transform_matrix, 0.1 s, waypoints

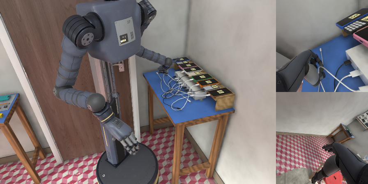R 340 -300 219, 0 0 -100, 99 17 0, 96, tips 15 -12 123, 21 106 124, 4 106 125, -13 107 122, -28 104 102. L 1 581 61, 0 19 -98, 87 -49 -9, 0, tips 16 -40 106, 19 -50 108, 6 -44 64, -10 -42 58, -22 -42 52. Base. Camera 752 -672 830, -55 64 -54, 78 62 -5
right matrix: -0.171 0.985 -0.003 0.340 0.985 0.171 -0.003 -0.300 -0.002 -0.003 -1.000 0.219; gripper: 0.096; thumb: 0.015 -0.012 0.123; index: 0.021 0.106 0.124; middle: 0.004 0.106 0.125; ring: -0.013 0.107 0.122; little: -0.028 0.104 0.102
left matrix: 0.499 0.867 0.002 0.001 0.851 -0.490 0.190 0.581 0.166 -0.093 -0.982 0.061; gripper: 0.000; thumb: 0.016 -0.040 0.106; index: 0.019 -0.050 0.108; middle: 0.006 -0.044 0.064; ring: -0.010 -0.042 0.058; little: -0.022 -0.042 0.052
base: 0.000 0.000 0.000

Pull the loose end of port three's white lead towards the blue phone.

right matrix: -0.170 0.985 0.000 0.340 0.985 0.170 0.000 -0.300 -0.001 0.000 -1.000 0.219
left matrix: 0.307 0.951 -0.017 -0.024 0.923 -0.294 0.248 0.607 0.230 -0.092 -0.969 0.084; thumb: 0.018 -0.049 0.101; index: 0.020 -0.044 0.103; ring: -0.011 -0.043 0.056; little: -0.022 -0.042 0.051
base: 0.000 0.000 -0.001
